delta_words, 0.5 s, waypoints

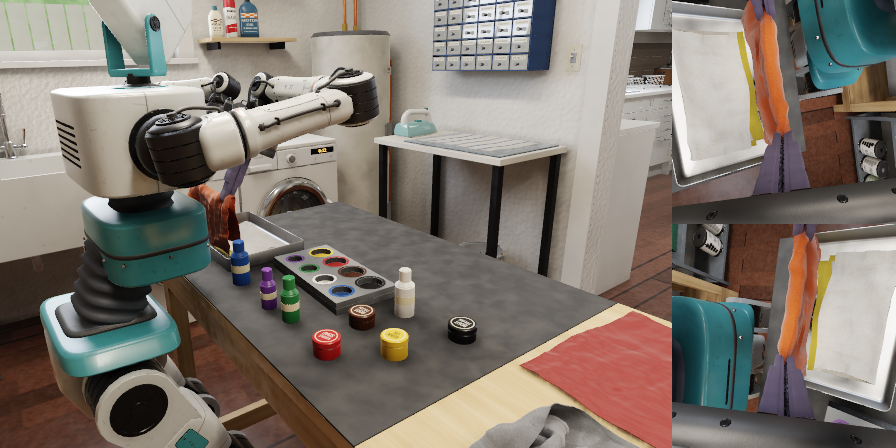R -258 289 1099, -41 90 -16, 75 43 51, 2. L -359 289 1246, -27 90 -35, -75 -43 -51, 2. Base. Camera 448, -1 31 95, 100 3 0

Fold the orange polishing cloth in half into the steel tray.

R right 6 down 21 away 4 ccw 1 close 2 L right 6 down 21 away 5 tipaway 0 open 3 B500500500
